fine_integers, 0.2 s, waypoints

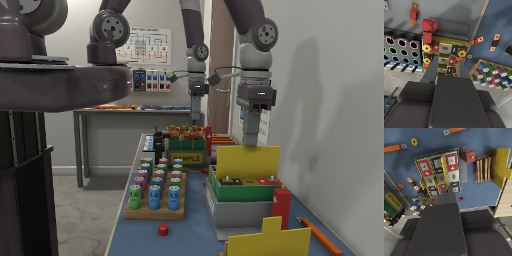R 462 -52 195, 0 0 -100, 16 -99 0, 2. L 321 338 179, 0 0 -100, 16 -99 0, 46. Base. Camera 360 -661 349, -5 98 -21, 100 6 3
46243,-5225,19532,-31299,-2536,-2,188,32137,33827,17900,31314,2493,-63,4566,0,0,0

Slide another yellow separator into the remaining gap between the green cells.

46242,-5161,18953,-31309,-2545,4,0,32143,33844,17891,31327,2491,-46,4566,3,3,0
